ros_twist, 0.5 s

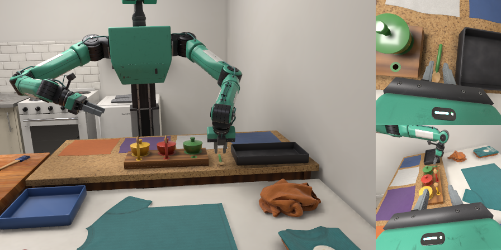R 627 -181 248, 9 90 -43, 100 -10 1, 50. L 644 297 55, -49 8 -87, 17 98 0, 24. Base. Camera 1919 -21 503, -96 14 -25, 15 99 -3

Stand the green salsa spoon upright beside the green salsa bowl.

right_twist: {linear: {x: 0.000, y: 0.000, z: 0.000}, angular: {x: 0.00, y: 0.00, z: 0.00}}
right_gripper: {position: 0.050}
left_twist: {linear: {x: -0.001, y: 0.000, z: -0.021}, angular: {x: 0.00, y: 0.00, z: 0.02}}
left_gripper: {position: 0.024}
cmd_vel: {linear: {x: 0.000, y: 0.000}, angular: {z: 0.000}}
